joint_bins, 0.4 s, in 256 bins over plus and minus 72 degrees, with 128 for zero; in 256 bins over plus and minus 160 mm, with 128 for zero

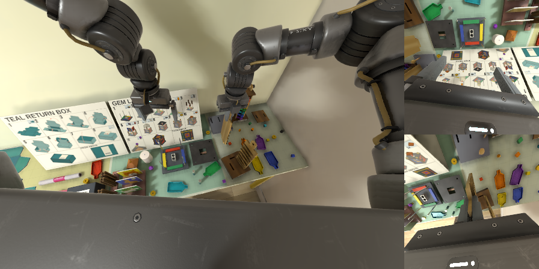R joints 106 12 -111 101 -70 12 163, 503 -91 248, 0 0 -100, 26 -97 0, 6. L joints 133 17 -138 124 -42 18 -172, 440 183 310, 0 0 -100, 0 100 0, 110. Torso joints 829. Base. Camera 119 6 710, 53 2 -85, 5 -100 0

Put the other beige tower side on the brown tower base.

128 127 128 128 128 128 129 0 128 129 127 129 128 127 127 255 128 128 128 114
